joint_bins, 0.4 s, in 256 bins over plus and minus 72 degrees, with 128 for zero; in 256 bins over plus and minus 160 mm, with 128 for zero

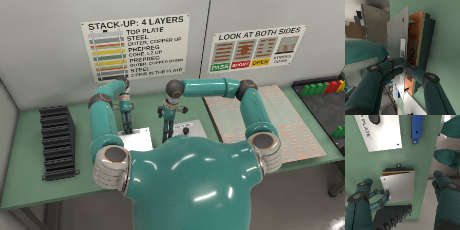R joints 87 31 -63 112 85 -89 -88, 342 50 185, -1 18 -98, -100 -8 -1, 126, tips 0 -75 146, 12 74 147, -12 74 147. L joints 87 32 -106 39 -43 112 23, 418 212 86, -81 -7 -58, 58 3 -81, 0, tips 0 8 146, 12 -6 145, -12 -5 146. Torso joints 478. Base. Camera -394 135 1115, 65 -11 -75, -13 -99 3

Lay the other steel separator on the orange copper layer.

128 128 128 128 128 128 128 255 128 128 128 128 128 128 128 128 128 127 126 128 125 128 128 127 0 128 128 128 128 128 128 128 128 128 128 128 128 128
